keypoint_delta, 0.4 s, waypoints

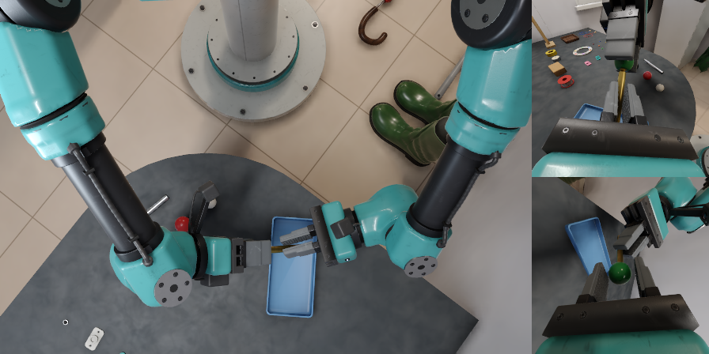R -20 798 -46, 83 56 2, 56 -83 -2, 42. L 39 822 -38, -95 14 -28, -23 28 93, 11. Camera 1759, 0 100 10, 100 0 0

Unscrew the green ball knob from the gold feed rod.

R500500500511482546488519454 L500500500503496490497503510
